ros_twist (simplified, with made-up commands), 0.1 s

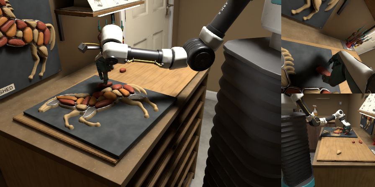R 503 -391 62, 0 1 -100, 24 -97 -1, 22, tips 15 21 124, 15 73 125, 6 43 75, -10 40 66, -22 39 59. Base. Camera 526 513 471, -17 -86 -47, -98 20 -1

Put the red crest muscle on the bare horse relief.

twist: {linear: {x: -0.009, y: -0.008, z: -0.010}, angular: {x: -0.04, y: 0.00, z: 0.26}}
gripper: {position: 0.022}
thumb: {thumb_x: 0.000, thumb_y: 0.000, thumb_z: 0.000}
index: {index_x: 0.000, index_y: 0.000, index_z: 0.000}
middle: {middle_x: 0.000, middle_y: 0.000, middle_z: 0.000}
ring: {ring_x: 0.000, ring_y: 0.000, ring_z: 0.000}
little: {little_x: 0.000, little_y: 0.000, little_z: 0.000}
cmd_vel: {linear: {x: 0.000, y: 0.000}, angular: {z: 0.00}}
